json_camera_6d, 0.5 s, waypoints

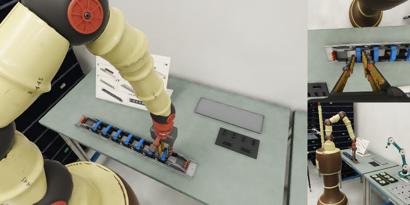R 49 209 830, 7 65 75, -89 -30 35, 24. Base. Camera 824, -8 -66 -75
{"arm": {"position": [0.049, 0.209, 0.830], "rotation": [-0.450, 0.697, -0.558, -0.890, -0.299, 0.345], "gripper": 0.024}, "base": [0.000, 0.000, 0.000]}

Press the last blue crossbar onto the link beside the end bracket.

{"arm": {"position": [0.032, 0.162, 0.785], "rotation": [-0.451, 0.698, -0.557, -0.890, -0.299, 0.346], "gripper": 0.064}, "base": [0.000, 0.000, 0.000]}
